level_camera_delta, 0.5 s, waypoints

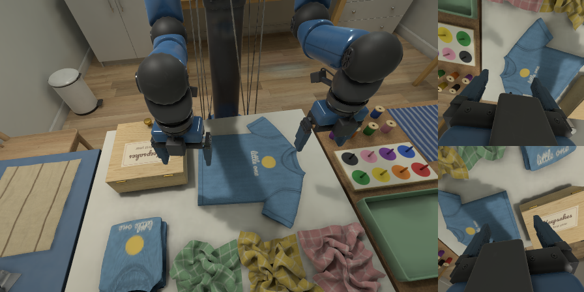R -93 411 262, -1 100 0, -100 -1 5, 94. L 234 412 301, 0 100 0, -99 0 -12, 94. Base. Camera 609, -3 81 58, 100 4 0

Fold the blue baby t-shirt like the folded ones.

R497501500500500500500 L498500499500500500500 B500498500
